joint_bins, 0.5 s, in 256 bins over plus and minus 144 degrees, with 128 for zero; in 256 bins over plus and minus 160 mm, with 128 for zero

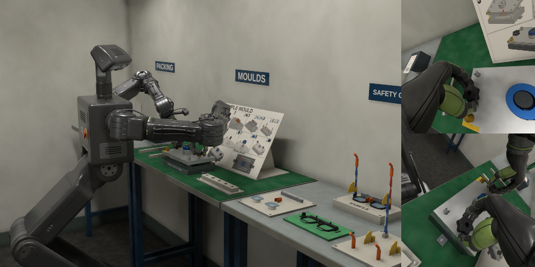R joints 85 31 -80 93 117 -78 -56, 418 -37 89, -1 -2 -100, -44 90 -2, 31, tips 15 23 124, 24 70 126, 6 69 125, -10 43 56, -22 42 50. L joints 113 34 -110 132 76 -100 138, 386 158 88, -1 -1 -100, -72 -69 1, 32, tips 15 -22 124, 24 -69 125, 7 -70 125, -10 -43 56, -22 -42 51. Torso joints 309. Base. Camera -385 -1927 600, 38 90 -20, 92 -39 -1

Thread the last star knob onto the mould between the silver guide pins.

128 128 128 128 128 128 128 43 128 128 128 128 128 128 128 128 128 128 128 128 128 128 128 128 128 128 128 128 128 128 46 128 128 128 128 128 128 128 128 128 128 128 128 128 128 128 128 128 128 128
